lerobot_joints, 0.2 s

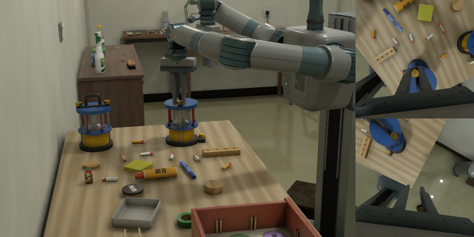R joints 130 63 -99 134 -59 96 62, 383 -300 267, 0 0 -100, 16 -99 0, 35. L joints 101 9 -88 87 101 -94 -42, 588 -54 183, 0 0 -100, 86 -51 0, 24. Torso joints 616. Base. Camera 1108 1728 688, -26 -92 -30, -96 28 -3
{"right_j1.pos": 130.0, "right_j2.pos": 62.7, "right_j3.pos": -99.2, "right_j4.pos": 133.8, "right_j5.pos": -58.7, "right_j6.pos": 96.5, "right_j7.pos": 62.1, "right_grip.pos": 27, "left_j1.pos": 101.4, "left_j2.pos": 8.7, "left_j3.pos": -88.5, "left_j4.pos": 87.5, "left_j5.pos": 101.1, "left_j6.pos": -93.6, "left_j7.pos": -41.6, "left_grip.pos": 19, "t1.pos": 616.0, "forward.pos": 0.0, "left.pos": 0.0, "turn_left.pos": 0.0}

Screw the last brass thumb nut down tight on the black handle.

{"right_j1.pos": 130.0, "right_j2.pos": 62.6, "right_j3.pos": -99.1, "right_j4.pos": 133.8, "right_j5.pos": -58.6, "right_j6.pos": 96.5, "right_j7.pos": 62.1, "right_grip.pos": 27, "left_j1.pos": 100.0, "left_j2.pos": 8.0, "left_j3.pos": -86.5, "left_j4.pos": 86.5, "left_j5.pos": 99.6, "left_j6.pos": -95.6, "left_j7.pos": -78.1, "left_grip.pos": 17, "t1.pos": 615.4, "forward.pos": 0.0, "left.pos": 0.1, "turn_left.pos": 0.0}
